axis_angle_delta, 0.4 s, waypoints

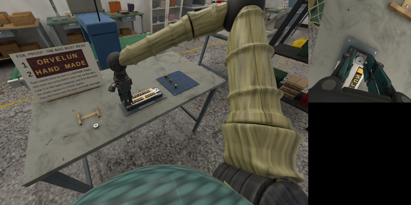R 640 -48 67, 0 1 -100, 94 34 0, 32. Base. Camera 126 -29 541, 65 -25 -72, -36 -93 0

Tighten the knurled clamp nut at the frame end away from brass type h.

position: 0.0 0.0 -0.1; rotation: 0.00 -0.01 1.00 49.0
base: 0.0 0.0 0.0
